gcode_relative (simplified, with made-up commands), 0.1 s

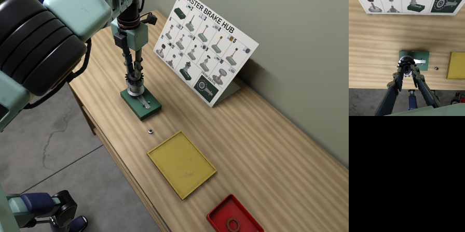R 593 190 1016, 0 0 -100, 26 -96 0, 25. Base. Camera 317 -296 1573, 40 37 -84, 77 -64 8

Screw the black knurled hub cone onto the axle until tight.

G91 G1 X0.0 Y0.0 Z0.0 A0.0 B0.0 C-12.0 S0.1
